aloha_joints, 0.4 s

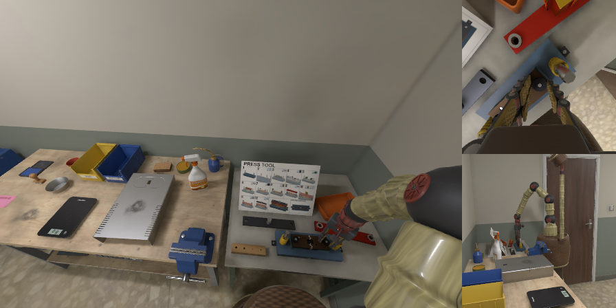R joints 35 2 37 113 0 28 9, 369 -239 937, 0 0 -100, -70 -72 0, 33. Torso joints 255. Base. Camera 58 192 1753, 73 3 -68, 5 -100 0
[0.617, 0.028, 0.645, 1.970, 0.003, 0.496, 0.150, 0.25, 0.255, 0.000, 0.000, 0.000]

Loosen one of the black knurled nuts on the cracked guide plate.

[0.617, 0.028, 0.646, 1.969, 0.005, 0.498, 1.022, 0.25, 0.255, 0.000, 0.000, 0.000]
